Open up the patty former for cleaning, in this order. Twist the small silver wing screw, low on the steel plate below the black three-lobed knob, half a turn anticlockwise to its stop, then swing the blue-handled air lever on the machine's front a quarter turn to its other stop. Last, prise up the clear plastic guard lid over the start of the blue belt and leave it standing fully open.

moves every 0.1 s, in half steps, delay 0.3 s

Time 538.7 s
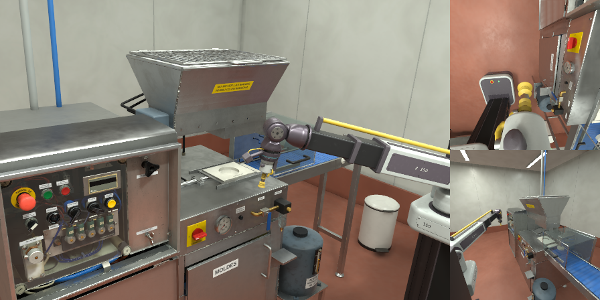C518 R535628549486599498423490563040e566586552

hold
R497502499499500503500
R493506500496498505500
R483512496489498513500
R474520495482498525500
R467526492479498531500
R463528492478498532500
R460528492478500532500
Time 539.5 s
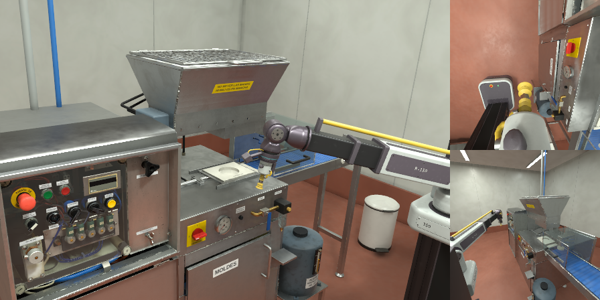C518 R531631548477597492423487563040e567589555

R461530494478502532500
R461530494479504534500
R460530492479504534500
R458530493478508532500
R458530493478510532500
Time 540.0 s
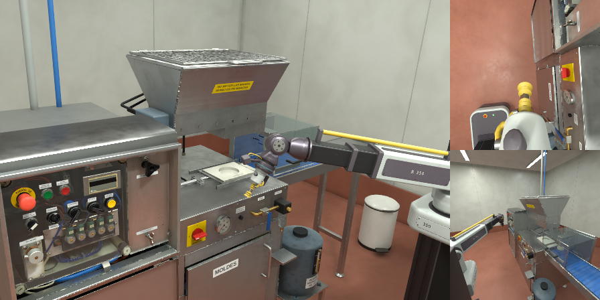C518 R521638546450583474429478567040e570602560

R458532493479512531500
R457532491479514531500
R455532492481516530500
R455532492481518530500
R455532492482520528500
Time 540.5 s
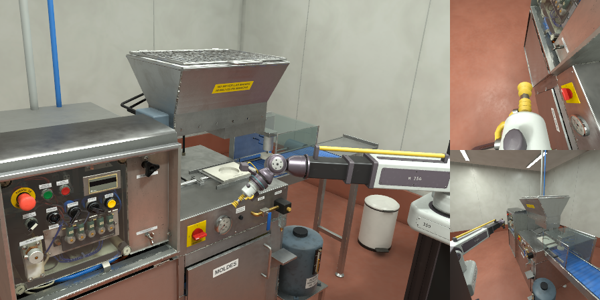C518 R510647544427560466442473577040e571618562

R455534492482522528500
R455534492483524527500
R454534493485526526500
R454532493487528524500
R455532495489530523500
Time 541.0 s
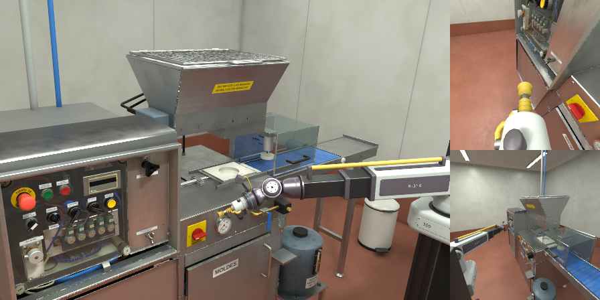C518 R500654542411536472462475589040e568632559

R455532492488530522500
R455532495488532519500
R456532497490534518500
R456532497492536517500
R457530496492536514500
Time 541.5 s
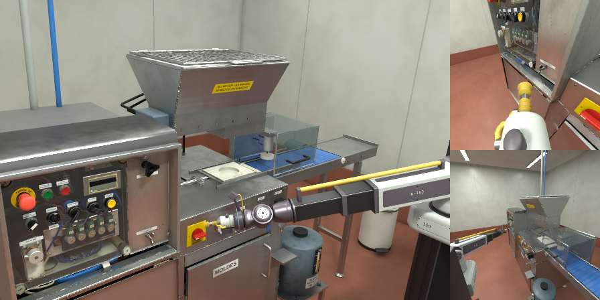C518 R487663540401513496493482598040e559652546

R457530496492536514500
R457530496493538511500
R457528496493538511500
R458526497494538509500
R460526496494538506500
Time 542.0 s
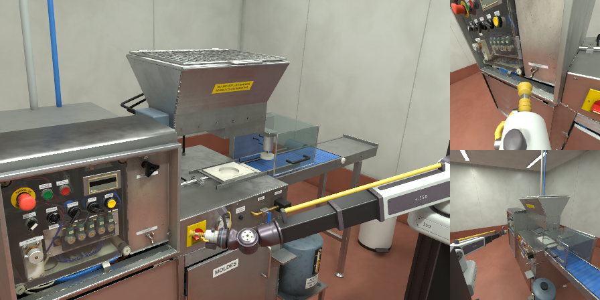C518 R476672539404501527527490596040e546664532

R461526498494540506500
R461526498493540504500
R461526498495538503500
R462524500496538500500
R468520501496532500500
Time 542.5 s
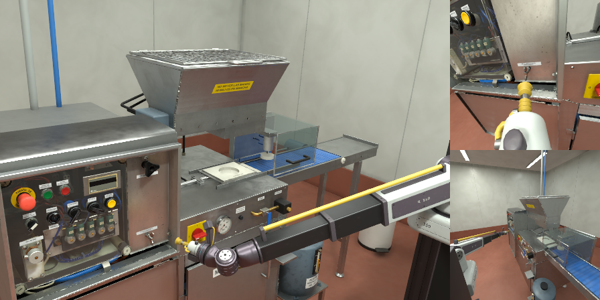C518 R467678539416498555555497583040e532671520

R477514500497524499500
R489506502497514499500
hold
hold
R498498504
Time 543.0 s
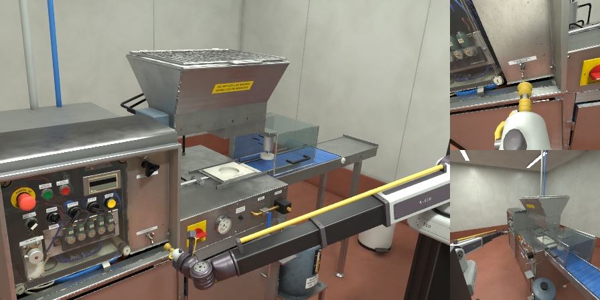C518 R459683539434500575575500566040e514676510

R487494524
R477490547
R467490558
R462492556
R464496545
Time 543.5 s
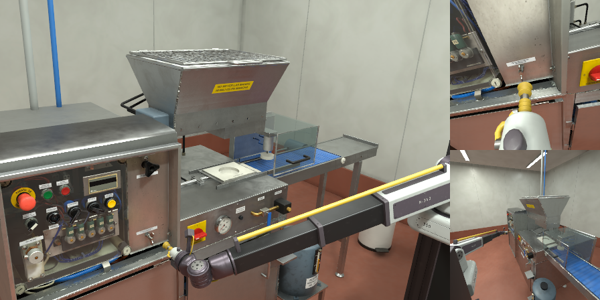C518 R457682542435500576576500565040e512676511

R470498535
R477498524
R479498515
R480494503
R479492489
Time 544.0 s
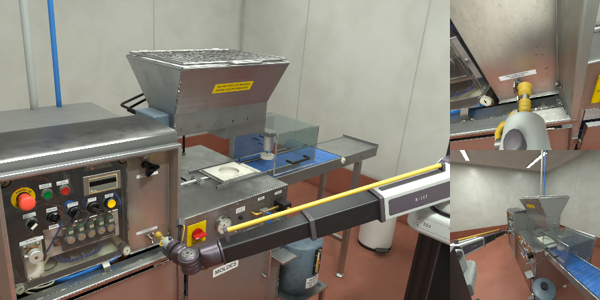C518 R449681554435500576576500565040e504674522

R481492484
R481496484
R482500485
R480504482
R480510482
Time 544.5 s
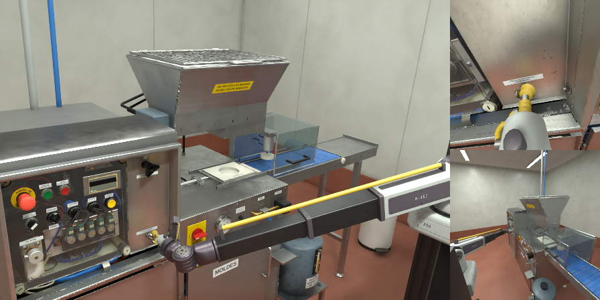C518 R445679554436500577577500564040e500673522

R481512481
R484516486
R488520488
R492524491
R492528491
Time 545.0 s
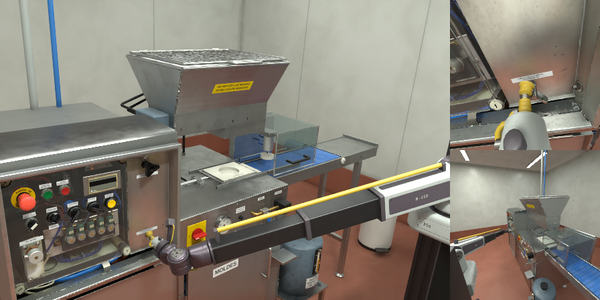C518 R441680550435500576576500565040e496674519

R494530494
R500528500
R504530502
R508526505
R510514505
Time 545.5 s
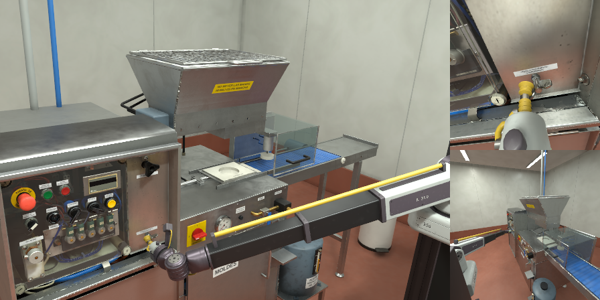C518 R440685549435500576576500565040e494678518

R511510507
R512510512
R513508513
hold
R509506511
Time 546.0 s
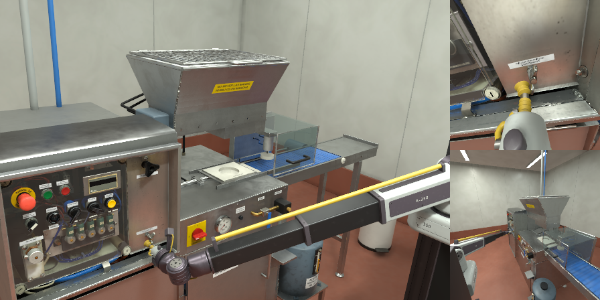C518 R441688550435500576576500565040e496681519

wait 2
R503504501
R498502489
R509500473
R526496454
R552496447494498494500
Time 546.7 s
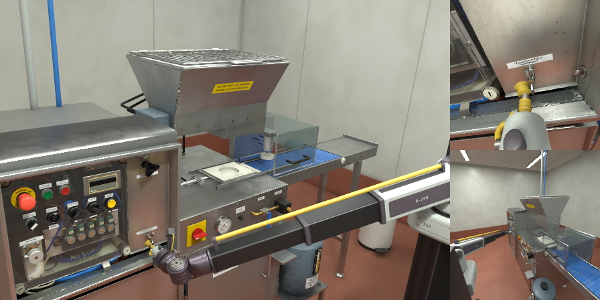C518 R441688550435500576576500565040e496681519

R574502452488498488500
R594508482483496484500
R605512518481496484500
R606514547480496482500
R602516559481496481500
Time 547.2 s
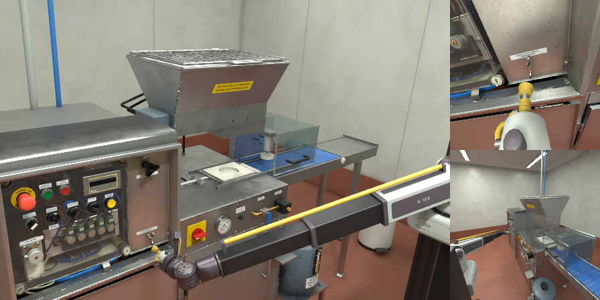C518 R453688540435508575576499565040e510677511

R598518569482498483500
R597518570482498483500
R595518571480498482500
R593518572480496482500
R590518574482496483500
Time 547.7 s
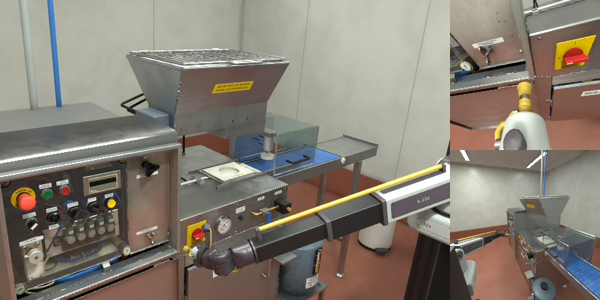C518 R479692553435530570573499568040e536670527

R591518576482496483500
R588518575482498483500
R591518576481498481500
R589518577480496482500
R588520578481496484500
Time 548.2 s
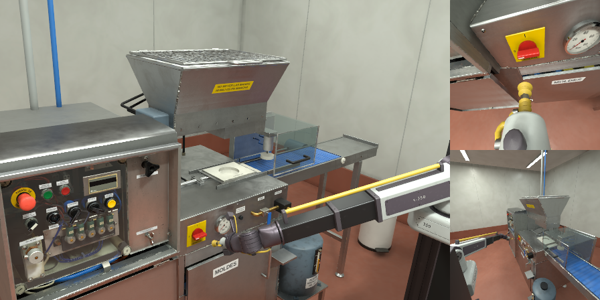C518 R503697572439551561571499571040e558665548

R589520579488498488500
R586520579494500494500
R587520580498500497500
R586520579
R586520579
